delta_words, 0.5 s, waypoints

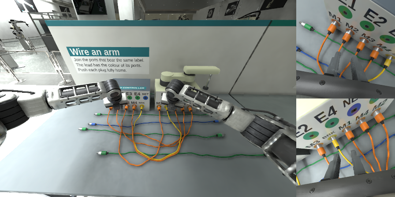R 140 392 443, 15 89 43, 94 0 -33, 26. L -179 395 449, -13 89 44, 96 0 29, 26. Base. Head 3 36. Camera 498, 0 59 81, 100 0 0

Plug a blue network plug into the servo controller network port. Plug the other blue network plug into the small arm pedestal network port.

R right 143 down 12 near 7 cw 33 L left 77 down 14 near 25 ccw 33 B500500500
